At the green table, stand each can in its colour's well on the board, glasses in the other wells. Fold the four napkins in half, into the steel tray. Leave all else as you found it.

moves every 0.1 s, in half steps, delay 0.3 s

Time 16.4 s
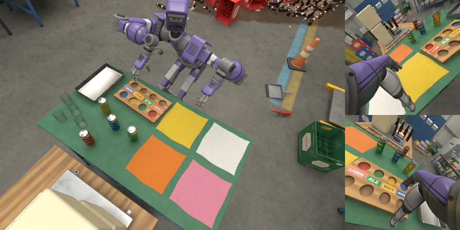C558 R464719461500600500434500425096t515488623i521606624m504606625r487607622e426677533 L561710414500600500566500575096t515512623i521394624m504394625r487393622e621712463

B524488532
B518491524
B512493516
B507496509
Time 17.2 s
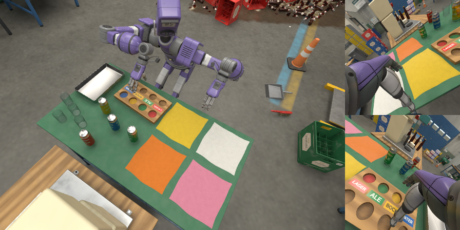C558 R462719441500600500447500415096t515488623i521606624m504606625r487607622e411677502 L566710411500600500553500585096t515512623i521394624m504394625r487393622e616712471

hold
R500498500 L500498500
R500488500e500496500 L501490501e497498494
R500476500e501488499 L501476501e494488492
R501464501e503476500 L500464500e494476492
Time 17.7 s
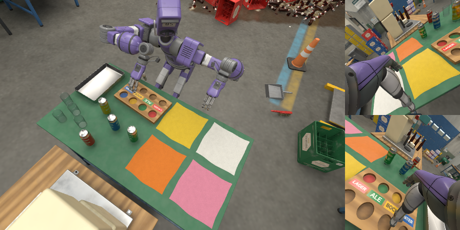C558 R463719441500600500447500415096t515488623i521606624m504606625r487607622e411677502 L566710411500600500553500585096t515512623i521394624m504394625r487393622e616712471

R501452501e503464503 L500454500e496464490
R500446500499500501500e504458504 L500446500500500500500e494458489
R500446500e506456506 L500444500e496456490
R500452500e504460504 L500452500e497460494
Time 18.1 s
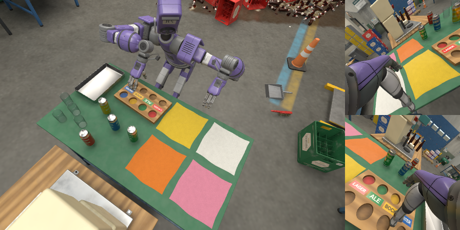C558 R463714441500600500447500415096t515488623i521606624m504606625r487607622e411674502 L566705411500600500553500585096t515512623i521394624m504394625r487393622e615710469

R500458500e501464504 L500458500e499462499
R500456500e503460506 L500454500499500501500e499460499
R500456500e503458506 L500456500e499460499
R500454500e503458506 L500456500e499458499
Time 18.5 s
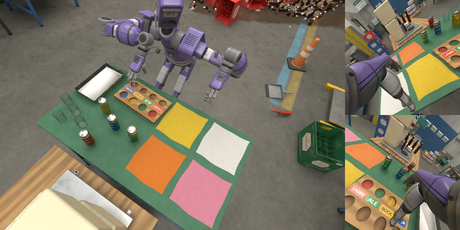C558 R463702442499600499447499415096t515488623i521606624m504606625r487607622e413665503 L566694411500600500553500585096t515512623i521394624m504394625r487393622e614700467

R500456500e503458506 L500458500e499458499
R500452500e504454507 L500452500e499454499
R500458500e504458507 L500456500e499456499
R500462500e503460508 L500460500e500458500
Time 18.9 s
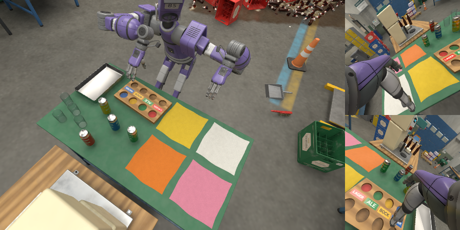C558 R463693442499600499447499415096t515488623i521606624m504606625r487607622e413656504 L566684411499600500553501585096t515512623i521394624m504394625r487393622e614691466

R499474499e501468507 L499472499501500499500e499466501
R499488499501500499500e501480504 L499486499e499480501
R499498499e500494503 L499496499e499496501
Le497504497
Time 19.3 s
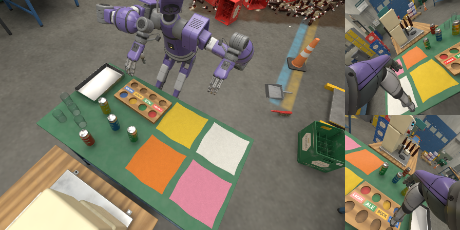C558 R463683442499600499447499415096t515488623i521606624m504606625r487607622e414646506 L566674411499600500553501585096t515512623i521394624m504394625r487393622e614682466

hold
L500498500
hold
B501499502
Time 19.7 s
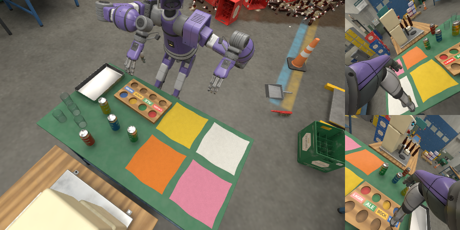C558 R463682441500600500447500415096t515488623i521606624m504606625r487607622e414644506 L566673411500600500553500585096t515512623i521394624m504394625r487393622e613680466

B506494509
B514486519
B521478529
B527474536
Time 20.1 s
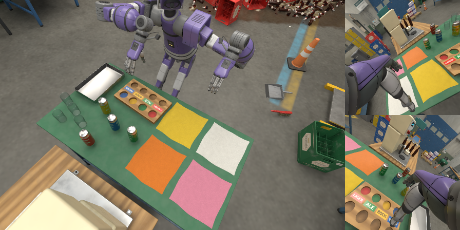C558 R463682441500600500448500415096t515488623i521606624m504606625r487607622e414644506 L566673411500600500552500585096t515512623i521394624m504394625r487393622e613680466

B529472540
B529471540
B526474536
B521480528
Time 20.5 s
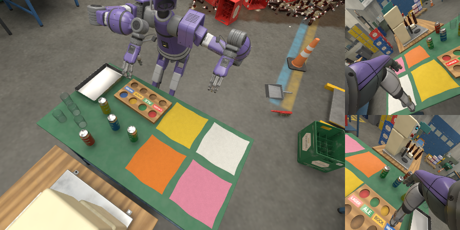C558 R459682433500600500456500410096t515488623i521606624m504606625r487607622e407644496 L565673413500600500544500590096t515512623i521394624m504394625r487393622e608680471

B512489516
B504496506
B500500501
B500500501
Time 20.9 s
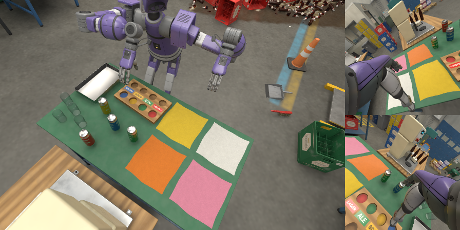C558 R456682424500600500465500406096t515488623i521606624m504606625r487607622e398644480 L563673415500600500535500594096t515512623i521394624m504394625r487393622e600680478

B501499502
B502497503
B503496504
B504496506
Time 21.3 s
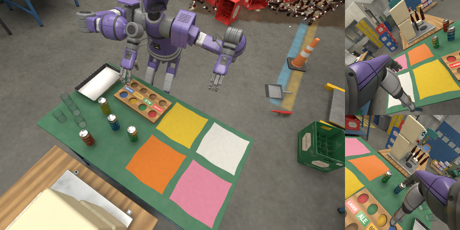C558 R457682424500600500466500406096t515488623i521606624m504606625r487607622e397644478 L565673415500600500535500594096t515512623i521394624m504394625r487393622e600680478

B505496506
B505495507
B505494507
B505494508
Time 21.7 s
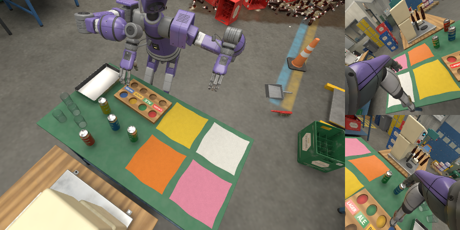C558 R457682423500600500467500406096t515488623i521606624m504606625r487607622e396644476 L564673415500600500533500594096t515512623i521394624m504394625r487393622e599680479

B506494508
B507494509
B507493509
B507493510
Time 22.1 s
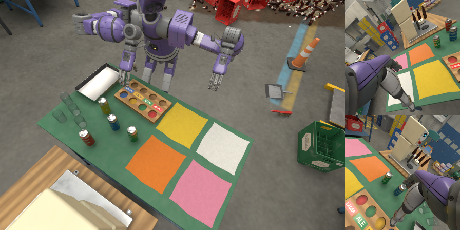C558 R456682421500600500469500405096t515488623i521606624m504606625r487607622e394644473 L564673416500600500531500595096t515512623i521394624m504394625r487393622e597680480

B507492510
B507492511
B507492511
B508493511
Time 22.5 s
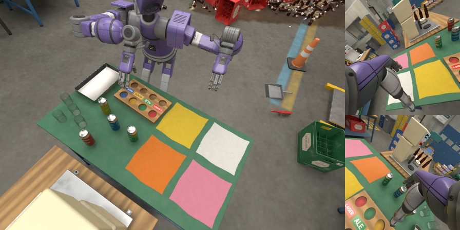C558 R456682418500600500472500404096t515488623i521606624m504606625r487607622e392644469 L564673416500600500528500596096t515512623i521394624m504394625r487393622e595680482

B508493510
B507492510
B507492510
B507493510
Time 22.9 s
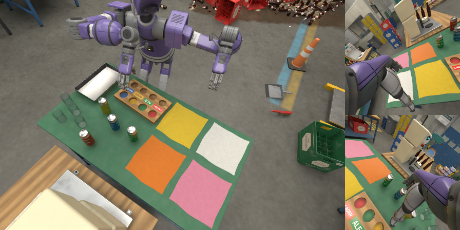C558 R456682415500600500475500403096t515488623i521606624m504606625r487607622e391644464 L563673417500600500525500597096t515512623i521394624m504394625r487393622e592680483

B507493510
B507493509
B506494509
B506494508
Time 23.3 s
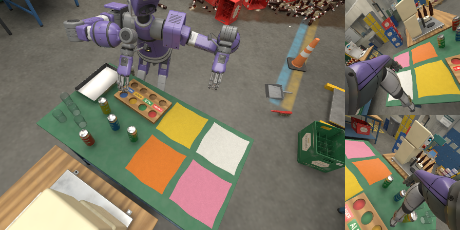C558 R455682413500600500478500402096t515488623i521606624m504606625r487607622e389644459 L563673417500600500522500597096t515512623i521394624m504394625r487393622e590680485

B505494507
B505495507
B504496506
B504496505
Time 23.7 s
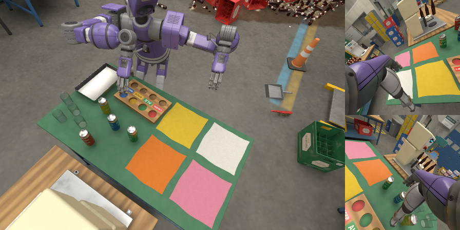C558 R455682410500600500480500402096t515488623i521606624m504606625r487607622e387644455 L562673418500600500520500598096t515512623i521394624m504394625r487393622e588680486

B503497505
B503497504
B502498503
hold
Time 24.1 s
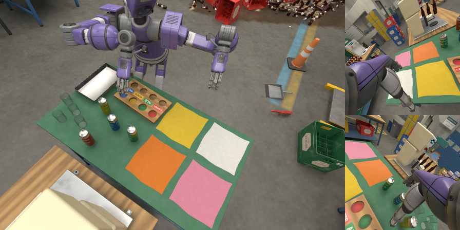C558 R455682408500600500482500402096t515488623i521606624m504606625r487607622e386644452 L562673418500600500518500598096t515512623i521394624m504394625r487393622e586680486

hold
hold
hold
hold
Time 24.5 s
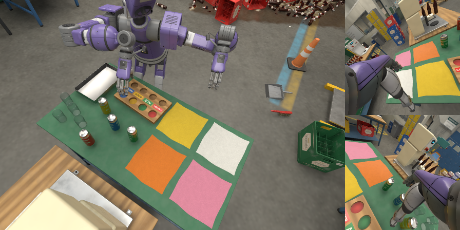C558 R455682408500600500483500401096t515488623i521606624m504606625r487607622e386644450 L562673418500600500517500599096t515512623i521394624m504394625r487393622e585680487

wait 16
Rr500498500
Ri501500500m501500500r500475500
Ri502500500m502500500r501445484
Rr502440459
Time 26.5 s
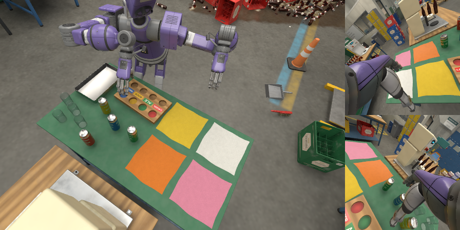C558 R455682408500600500483500401096t515488623i521606624m504606625r487607622e386644450 L562673418500600500517500599096t515512623i521394624m504394625r487393622e585680487

Ri502500500r503461446
Rr502488463
Rr501498483
Rr500500495
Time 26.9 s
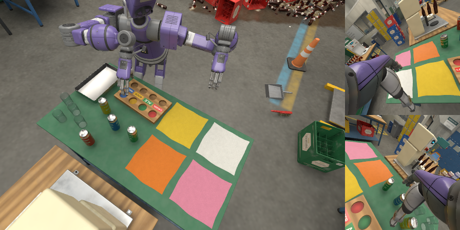C558 R455682408500600500483500401096t515488623i523605624m506606625r489545595e386644450 L562673418500600500517500599096t515512623i521394624m504394625r487393622e585680487

R496502501t500503501i500494501m500497500
R480508500500504500500t500509501i500492501m500491500
R460518503500510500500t500511501i500493501m500489500
R436528504500516500500t500506500i500495500m500495500
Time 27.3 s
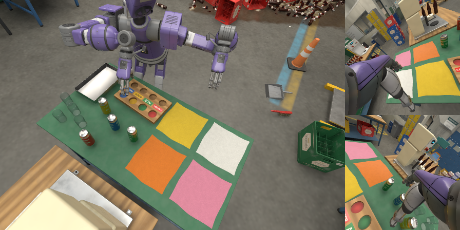C558 R455682408500600500483500401096t515488623i524605624m506606625r490540567e386644450 L562673418500600500517500599096t515512623i521394624m504394625r487393622e585680487

R421534506500520500500t500502500i500499500
R415536506500522500500t500510501i500494500m500495500r500500499
R417536505501522501500t500502500i500499500m500497500r500499500
R414540505501522501500t500508500i500497500m500497500r500500499
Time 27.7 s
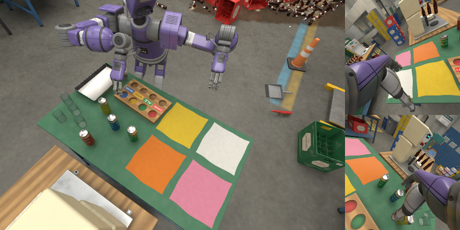C558 R444686409500600499474499403084t515498624i524596626m506597625r490540566e380646452 L562673418500600500517500598096t515512623i521394624m504394625r487393622e585680487

R417540505500522500500t500496500i500501500m501501500r500500501
R421546506500522500500i500501500
R429556506501520501500t500495500
R443568503501514501500
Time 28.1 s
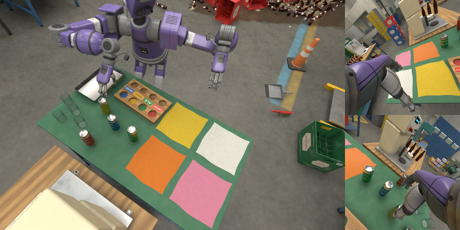C558 R426694410500600500458500409075t515504625i524593626m506594625r490540566e367652459 L562673418499600500517500598096t515512623i521394624m504394625r487393622e585680487

R456580502500508500500r500500499
R473586502
R487588501
R496576499
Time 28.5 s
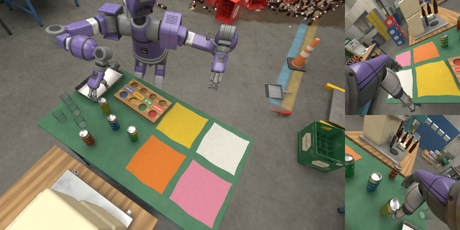C558 R412708411500600500447500415080t515499625i524594626m507595625r490540567e358659466 L562673418500600500517500598096t515512623i521394624m504394625r487393622e585680487

R499566499e503526497
R500548500
R501532501
R501516501
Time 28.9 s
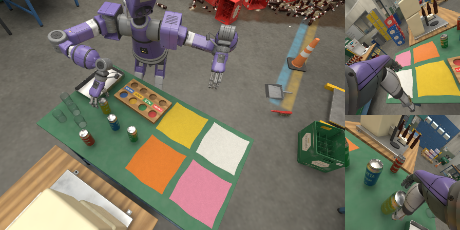C558 R409725411500600500447500415080t515499625i524594626m507595625r490540566e355668468 L562673418500600500517500599096t515512623i521394624m504394625r487393622e585680487

R500506500
Rr500500501
hold
hold
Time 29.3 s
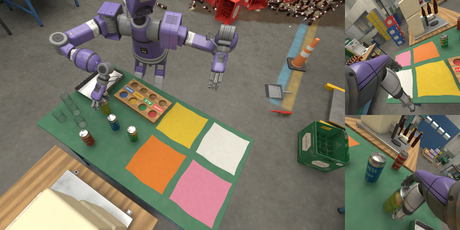C558 R409731411500600500447500415080t515499625i524594626m507595625r490540565e356671467 L562673418500600500517500599096t515512623i521394624m504394625r487393622e585680487

Rr500500501
hold
Rt500502500i500498500m500497500
R500494503t500503500i500496500m500495500
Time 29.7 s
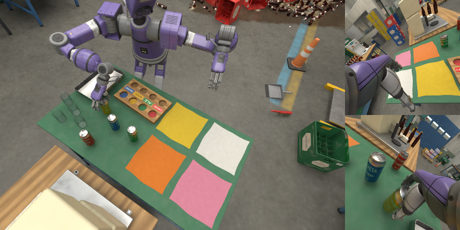C558 R409731411500600500447500415080t515499625i524594626m507595625r490540566e356671467 L562673418500600500517500599096t515512623i521394624m504394625r487393622e585680487

R499490504t500503500
R500492503t500503500i500496500m500495500
Rt500503500i500496500m500495500
Rt500503500i500496500m500495500
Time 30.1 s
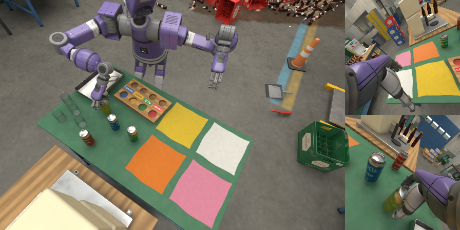C558 R409731411500600500447500415075t515501625i524591626m507591625r490540566e356671467 L562673418500600500517500599096t515512623i521394624m504394625r487393622e585680487

Rt500503500i500496500m500495500
Rt500503500i500496500m500495500
Rt500503500i500496500m500495500
Rt500503500i500496500m500495500
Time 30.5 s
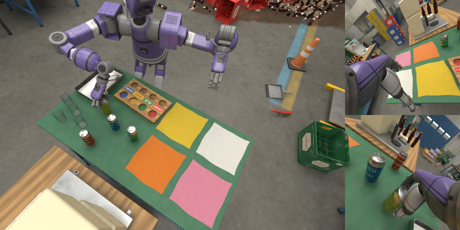C558 R409730412500600500447500415067t515505625i524587626m507585625r490540566e356671468 L562673418500600500517500599096t515512623i521394624m504394625r487393622e585680487

Rt500503500i500495500m500495500
Rt500503500i500495500m500495500
Rt500503500i500495500m500495500
Rt500504500i500495500m500495500
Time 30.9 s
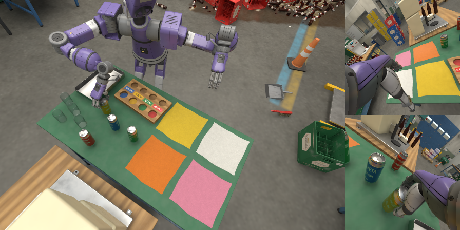C558 R409730412500600500447500415058t515508625i524582626m507579625r490540566e356671468 L562673418500600500517500599096t515512623i521394624m504394625r487393622e585680487

Rt500504500i500495500m500499500
Rt500499500i500494500m500501500
Rt500506499i500497499m500496499r500500499
Rt501517498i499493499m499491498r500500497
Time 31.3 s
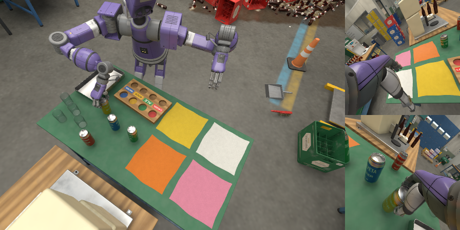C558 R409730412500600500447500415049t515511625i524576626m507574626r490540566e356671468 L562673418500600500517500599096t515512623i521394624m504394625r487393622e585680487

Rt502528495i499489497m499487496
Ri498488497r500500497
Rt502528495i498485497m500486496r500500497
Rr500500497
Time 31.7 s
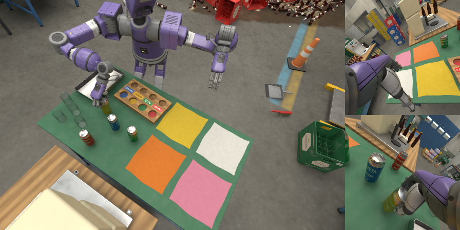C558 R409730412500600500447500415047t515512624i524575625m506573625r490540565e356671468 L562673418500600500517500599096t515512623i521394624m504394625r487393622e585680487

Rm500486496r500500497
Ri499485497r500500497
R500496500
R500482500t501528494r500501497
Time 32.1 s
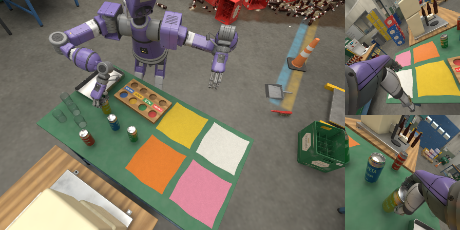C558 R409730412500600500447500415046t515513625i524575625m506573625r490540561e356671468 L562673418500600500517500599096t515512623i521394624m504394625r487393622e585680487

R500462500
R507442504
R518432510r500501499
R541448521
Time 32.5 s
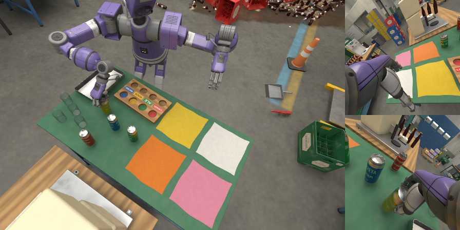C558 R409728412500600500447500415045t515513624i524574625m506572625r490541558e356670468 L562673418500600500517500599096t515512623i521394624m504394625r487393622e585680487

R562476531
R572492535
R574498537e554482455
R572500538e563462456
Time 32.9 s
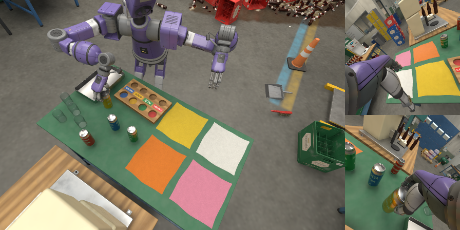C558 R415717415500600500447500415045t515513624i524574625m506572625r490542556e357665466 L562673418500600500517500599096t515512623i521394624m504394625r487393622e585680487

R572498538e569450459
R572498538e576448463
R571500537e579446469
R562506531e575452476
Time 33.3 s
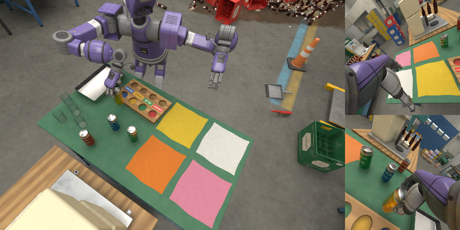C558 R431716423500600500447499415045t515513624i524574625m506573625r490542556e369660456 L562673418500600500517500599096t515512623i521394624m504394625r487393622e585680487

R547514524e558470481
R527520515e542488489
R511522506e523494494
R503514503e510498499
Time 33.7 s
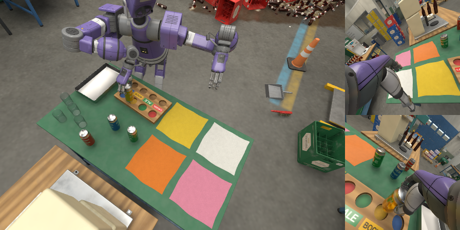C558 R446718430500600500447499415045t515513624i524574625m506573625r490542556e386650449 L562673418500600500517500599096t515512623i521394624m504394625r487393622e585680487

Re501500499
R500498500
hold
R500500500
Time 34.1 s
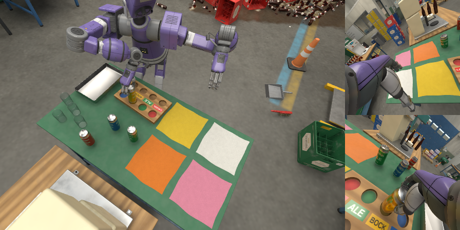C558 R448721432500600500447500415045t515513624i524574625m506573625r490542556e392648447 L562673418500600500517500598096t515512623i521394624m504394625r487393622e585680487

R499502501
R499504504
R499506504
R500510503
R500510500
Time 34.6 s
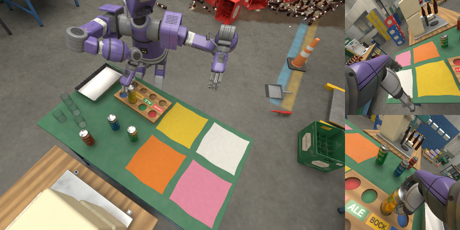C558 R448722432500600500447500415045t515513624i524574625m506573625r490542556e391648447 L562673418500600500517500599096t515512623i521394624m504394625r487393622e585680487

R500510500
R500510500
R500510500t503528495i498485497r500501499
R500510500
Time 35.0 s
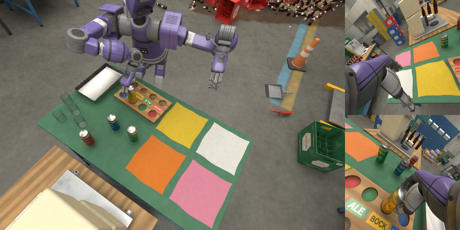C558 R448724432500600500447500415045t515513624i524574625m506573625r490542556e392649447 L562673418500600500517500599096t515512623i521394624m504394625r487393622e585680487

R500510500
R500508500
R500508500
R500510500
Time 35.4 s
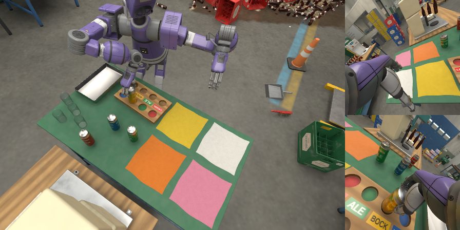C558 R448726432500600500447500415045t515513625i524574625m506572625r490543555e392651446 L562673418500600500517500599096t515512623i521394624m504394625r487393622e585680487

R500498500
hold
hold
hold
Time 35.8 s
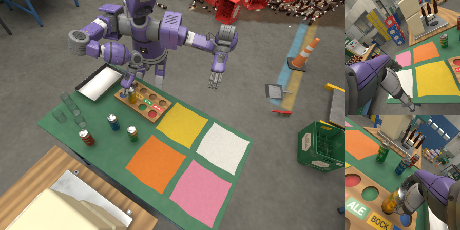C558 R448727432500600500447500415045t516513625i524574625m506572625r490543555e392652446 L562673418500600500517500599096t515512623i521394624m504394625r487393622e585680487

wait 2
R500500500t501521497i498489498m500490497
Rt500507499i499496499m500496499
Rt500499500i500501500m500501500
Rt500499500
Rt500499500i500502500m500502500
Rt500498500i500502500m500502500
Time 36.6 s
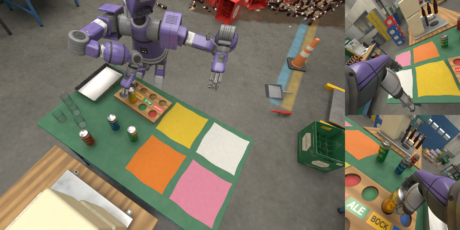C558 R448727432500600500447500415047t516512624i524575625m506572625r490543555e392652446 L562673418500600500517500599096t515512623i521394624m504394625r487393622e585680487

Rt500495500i500507500m500507500r500499502
Rt500492500i500512500m500514500r500499505
Rt500491500i500514500m500516500r500499505
Rt500495500i500509500m500511500r500499505
Rr500499505
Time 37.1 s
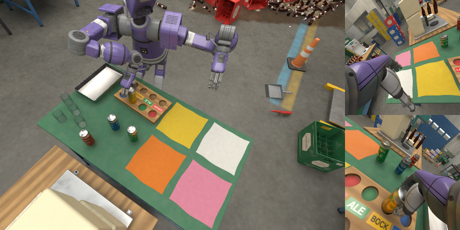C558 R448727432500600500447500415057t516507625i524580626m506578626r490543556e392652446 L562673418500600500517500599096t515512623i521394624m504394625r487393622e585680487

Rt500501500r500499505
R500498500r500499504
R500482500
R500460500
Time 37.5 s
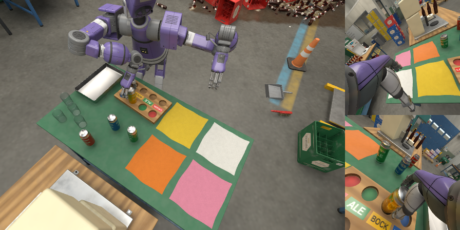C558 R448727432500600500447500415076t515501625i524591626m506592626r490541563e392652446 L562673418500600500517500599096t515512623i521394624m504394625r487393622e585680487

R500438500
R499422496
R490422479500502500500
R483434458500504500500
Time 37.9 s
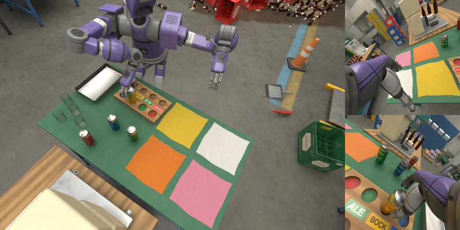C558 R448721432500600500447500415075t515502625i524591626m506592626r490540566e392649447 L562673418500600500517500599096t515512623i521394624m504394625r487393622e585680487

R474460438500506500500
R469482424500508500500
R467496420500510500500
R466500415500510500500
